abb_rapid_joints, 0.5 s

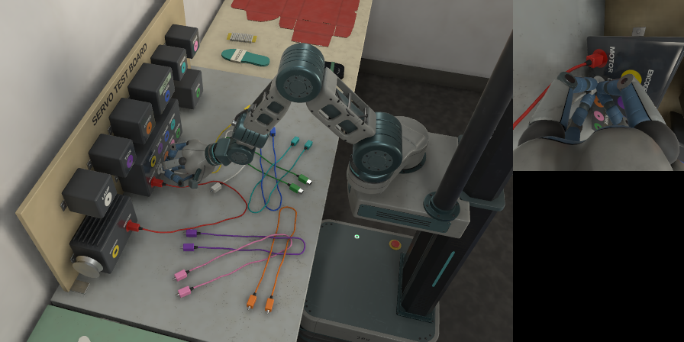R joints -64 60 40 120 4 -37 49, 677 168 879, 84 1 -54, 39 -71 59, 6, tips 0 -16 156, 8 0 153, 0 9 153, -22 0 158. Torso joints 590. Base. Camera 223 992 1932, 15 -63 -76, -97 -24 1
MoveAbsJ [-63.7,59.8,40.0,120.5,3.7,-37.3,49.3], vmax, fine, tool0;
g_MoveTo 5.7;
Set_thumb [0.0,-15.8,156.0];
Set_index [7.8,0.0,152.6];
Set_middle [0.0,8.9,152.5];
Set_ring [-22.2,0.0,158.4];
Set_torso [590.0];
Set_base [0.0,0.0,0.0];

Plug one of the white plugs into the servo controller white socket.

MoveAbsJ [-62.7,58.7,41.3,118.0,3.7,-36.6,49.2], vmax, fine, tool0;
g_MoveTo 0.0;
Set_thumb [0.0,10.2,140.0];
Set_index [-20.3,0.0,129.6];
Set_middle [0.0,-20.1,130.5];
Set_ring [21.8,1.0,126.4];
Set_base [0.2,0.0,0.0];
